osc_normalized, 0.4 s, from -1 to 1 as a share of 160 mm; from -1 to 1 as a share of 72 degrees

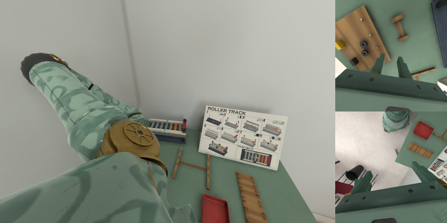R 379 -161 1318, 0 0 -100, 0 100 0, 110. L 80 514 912, 1 0 -100, 95 31 1, 36. Base. Head 72 32. Camera 92 85 1402, 27 81 -53, 95 -31 0

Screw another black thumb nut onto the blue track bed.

[-0.002, 0.000, 0.001, 0.000, 0.000, 0.000, -1.00, -0.508, -0.206, -0.204, -0.001, 0.003, -0.056, 0.35, 0.002, -0.001, 0.000, 0.000, 0.000]
